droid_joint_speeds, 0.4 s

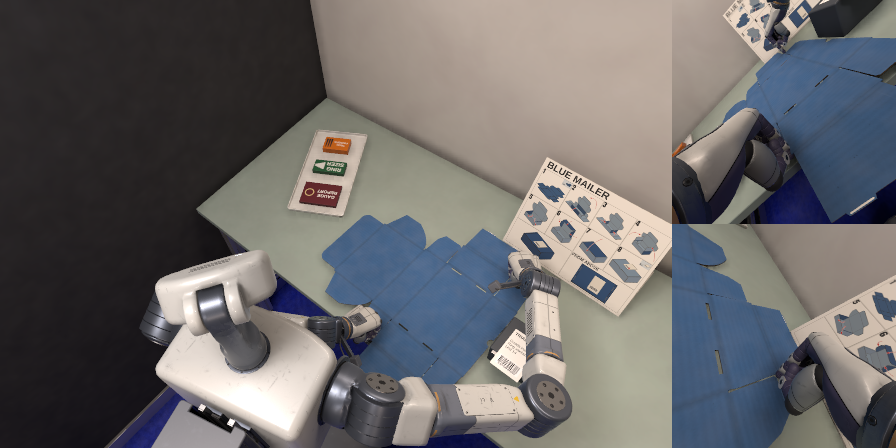R joints 46 53 -60 70 85 -32 -23, 651 -362 13, 14 6 -99, 89 43 15, 0, tips 21 44 80, 17 48 124, 6 44 74, -10 40 66, -22 39 60. L joints 21 18 -77 121 -11 -80 54, 341 -72 10, 12 -7 -99, -87 46 -14, 0, tips 21 -44 80, 19 -37 119, 6 -43 75, -10 -40 66, -22 -39 60. Torso joints 737. Base. Camera -153 -382 1352, 48 34 -81, 43 -89 -12

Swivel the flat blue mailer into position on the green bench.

[0.00, -0.01, 0.00, -0.01, -0.01, 0.00, 0.01, 1.00, 0.000, 0.000, 0.000, -0.003, 0.003, 0.001, 0.000, 0.000, 0.000, 0.000, 0.000, 0.000, 0.000, 0.000, 0.000, -0.01, -0.01, -0.01, -0.01, -0.01, 0.00, 0.00, 1.00, 0.000, 0.000, 0.000, 0.000, 0.000, 0.000, 0.000, 0.000, 0.000, 0.000, 0.000, 0.000, 0.000, 0.000, 0.000, 0.000, 0.000, 0.000, 0.000]
